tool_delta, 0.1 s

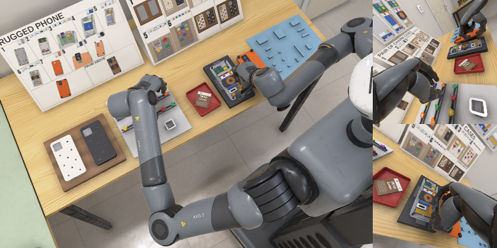R 163 1088 594, -1 100 0, -31 -1 95, 10, tips 17 28 107, 26 64 109, 6 44 75, -13 41 66. L -127 1043 532, 12 98 14, -38 17 -91, 21, tips 17 -28 123, 25 -66 125, 6 -65 125, -14 -66 121. Base. Camera 1147, -3 93 38, 100 3 0

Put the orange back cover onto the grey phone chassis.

R492505500500500482501t500500500i500500500m500500500r500500500 L500500500500500500501t500500500i500500500m500500500r500500500 B500500500
